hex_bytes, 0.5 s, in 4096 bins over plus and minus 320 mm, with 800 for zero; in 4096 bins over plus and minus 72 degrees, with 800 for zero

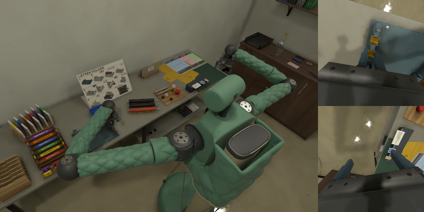R 617 943 1335, 0 100 0, -92 0 38, 110. L -252 1191 904, 0 100 0, -76 0 -65, 18. Base. Camera 2052, 7 72 69, 100 -9 0

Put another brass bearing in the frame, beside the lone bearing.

80080080080080080000080080280D7FE80180EBC2800800800
